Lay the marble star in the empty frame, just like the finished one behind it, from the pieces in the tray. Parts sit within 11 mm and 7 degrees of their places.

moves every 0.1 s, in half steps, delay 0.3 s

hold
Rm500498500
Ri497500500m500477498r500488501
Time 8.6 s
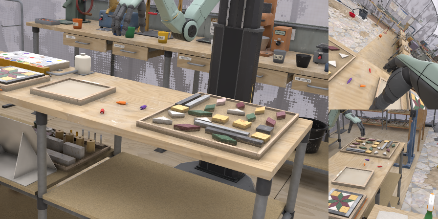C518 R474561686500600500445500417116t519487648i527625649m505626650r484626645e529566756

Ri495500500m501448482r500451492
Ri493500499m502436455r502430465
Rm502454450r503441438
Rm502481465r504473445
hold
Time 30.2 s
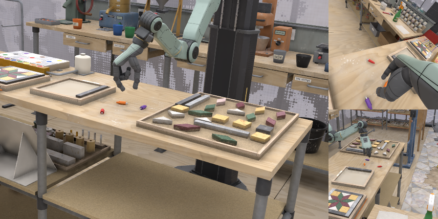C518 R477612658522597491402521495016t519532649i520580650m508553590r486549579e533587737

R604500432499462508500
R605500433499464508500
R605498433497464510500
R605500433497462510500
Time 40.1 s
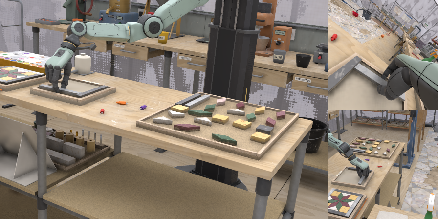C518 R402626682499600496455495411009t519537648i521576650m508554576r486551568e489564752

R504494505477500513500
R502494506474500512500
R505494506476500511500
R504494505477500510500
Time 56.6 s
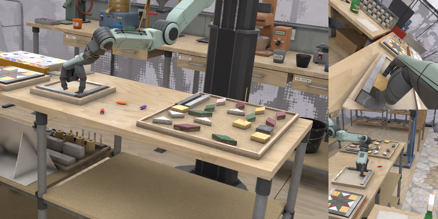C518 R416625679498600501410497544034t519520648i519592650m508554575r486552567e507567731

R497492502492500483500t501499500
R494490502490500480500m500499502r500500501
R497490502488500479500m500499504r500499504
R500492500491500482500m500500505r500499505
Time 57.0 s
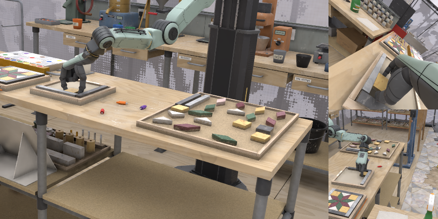C518 R417625680501600500410501544034t519520648i519593650m508553581r487550573e506566731

R508492497493500485500m500500505r500499504
R517496492r500500503
R521498488
R523500490i501499500
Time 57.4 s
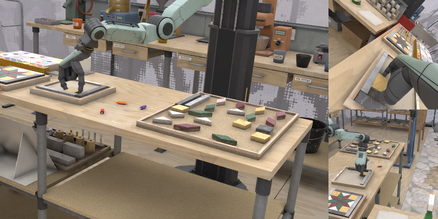C518 R416623680514599493411516543034t520519648i519593650m508552585r487549576e501562732

R515500493i501498500
R508502497
R503500498
R500492500
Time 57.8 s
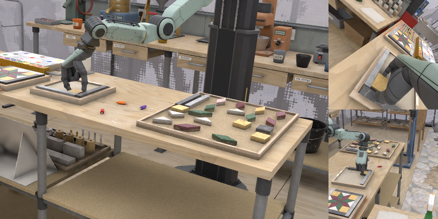C518 R421623678519598491412521543035t520519648i519594650m508552589r487549579e502563732

R498484501
R498478501
R500476500i499500500m500500501
R500478500
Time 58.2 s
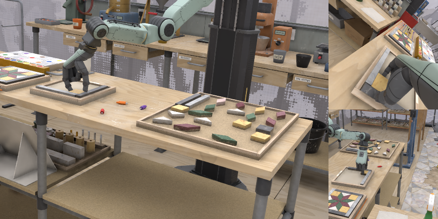C518 R422622677519598491412521543034t520519648i520593650m508552589r487549579e503563732

R500484500i500501500
R500492500
R500496500
R500498500
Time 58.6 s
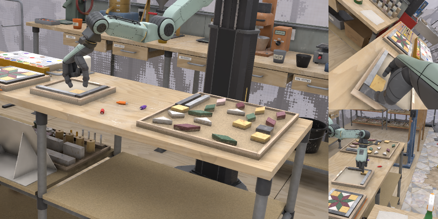C518 R421617677519598491412521543034t520519648i519592650m508552589r487549579e502563732

hold
hold
R520496487500492500500t500501500i500499500
R541490471501482502500t500504500i500495500
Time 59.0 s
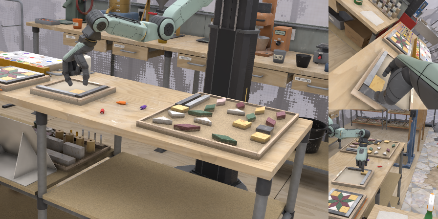C518 R421616677519598491412521543035t520519648i520593650m508552590r487549579e502563732

R564488455501472504500
R578486444501466504500t500504500i500496500
R591488434501460504500t500501500i500499500
R597490429502458506500t500507499i501493499m500500498r500500498
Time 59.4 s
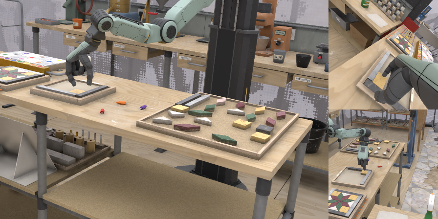C518 R427615673518598493408520535031t520521648i520590650m508552590r487549580e505565731

R601494428502458506500t500501500i500499500m499500500r500499500
R601496428499456506500t500503500i500496500
R600498430498456504500t500509499i500491499m500500497r500500498
R601500431498456504500t499499500i499501500m500500501r500500501
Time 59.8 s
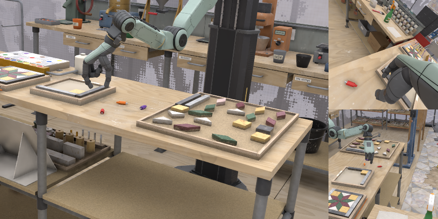C518 R445612661515599498402516510026t520525648i520587650m508552589r487549579e517573729

R600500430498456504500
R600502430498458504500r500500502
R601498428497458505500
R601500431497456505500
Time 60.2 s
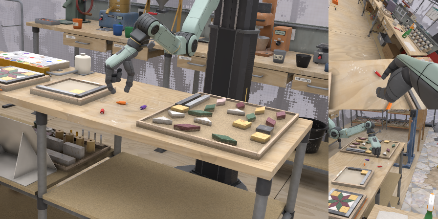C518 R470612643510599503405510472019t520529648i520583649m508552588r487548579e529578727

R601502431495456504500
R601504431495456504500
R598506431494458502500
R595510433494460502500
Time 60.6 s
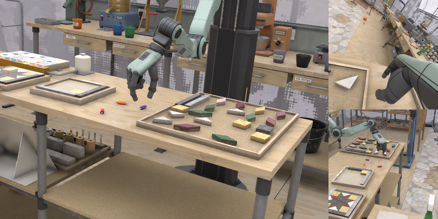C518 R490612629505600504416506445025t519525648i520586650m508552590r487548580e539579724

R587514440494462502500
R576514448494466502500
R562514456494472502500
R550514463494476499500
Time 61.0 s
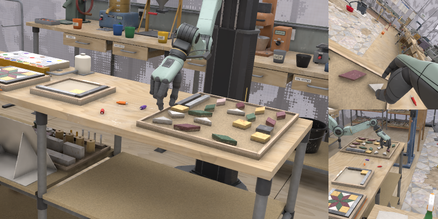C518 R514614612500600502441502419025t519525648i520586650m508552590r487548580e546578720

R537512473496482498500
R524508482497490500500
R513504490497494500500
R505502496
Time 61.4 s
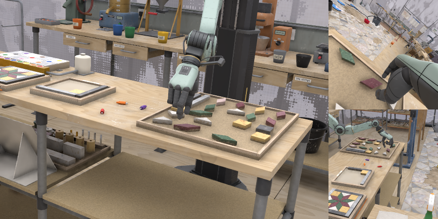C518 R527617603499600499460498408025t519525648i520586650m508552590r487548580e551576717

hold
hold
R498514501
R500528500
